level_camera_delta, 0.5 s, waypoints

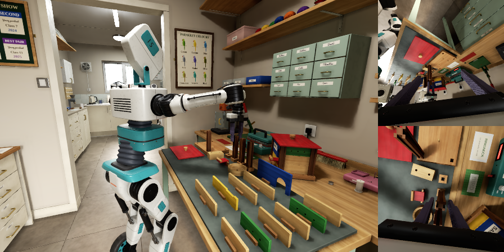R 300 298 1043, 0 100 0, 94 0 34, 46. L -131 146 1418, 66 68 -31, 42 0 91, 128. Base. Camera 1240, 0 20 98, 100 0 0

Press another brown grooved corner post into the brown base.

R500586500501500500500 L500500500 B500500500
